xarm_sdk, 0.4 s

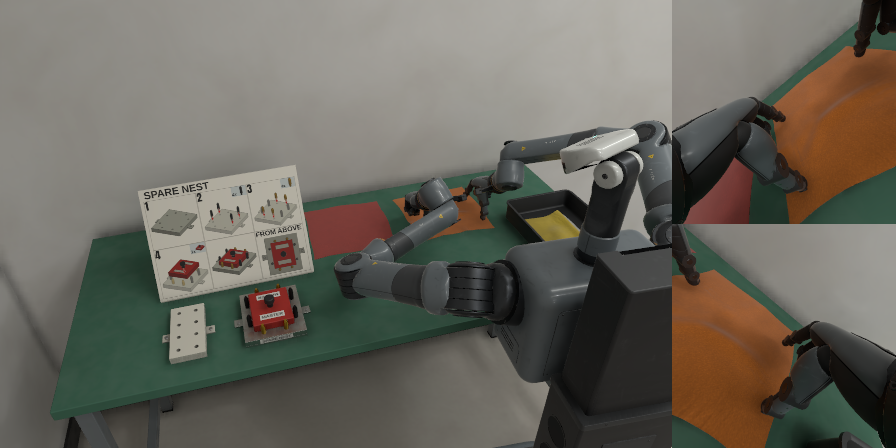R 681 -52 843, 15 1 -99, 99 8 15, 61, tips 18 -3 123, 29 105 124, 6 43 75, -13 40 66. L 648 145 842, 14 2 -99, -99 -9 -14, 62, tips 18 4 123, 29 -105 124, 6 -44 75, -13 -41 66. Base. Camera -635 560 1778, 81 -10 -58, -16 -99 -6
right.set_servo_cartesian([680.8, -51.5, 842.7, 171.5, -0.1, 94.8])
right.set_gripper_position(539)
right.move_thumb(18.4, -3.2, 122.8)
right.move_index(28.9, 104.9, 123.9)
right.move_middle(5.6, 43.5, 74.9)
right.move_ring(-13.1, 40.2, 66.4)
left.set_servo_cartesian([648.1, 144.8, 842.5, -171.8, 0.3, -84.5])
left.set_gripper_position(553)
left.move_thumb(18.0, 4.4, 123.2)
left.move_index(29.0, -105.5, 123.7)
left.move_middle(5.6, -43.7, 75.0)
left.move_ring(-13.1, -40.6, 66.5)
base.move(0.0, 0.0, 0.0)

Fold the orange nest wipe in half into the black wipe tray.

right.set_servo_cartesian([679.5, -51.7, 840.8, 171.4, 0.1, 94.9])
right.set_gripper_position(359)
right.move_thumb(16.9, 8.9, 124.0)
right.move_index(27.4, 86.7, 124.7)
right.move_middle(5.6, 43.7, 74.2)
right.move_ring(-13.3, 40.0, 65.7)
left.set_servo_cartesian([647.5, 145.2, 841.3, -171.6, 0.4, -84.5])
left.set_gripper_position(387)
left.move_thumb(17.0, -7.2, 123.9)
left.move_index(27.5, -88.2, 124.8)
left.move_middle(5.6, -43.7, 75.1)
left.move_ring(-13.2, -40.6, 66.6)
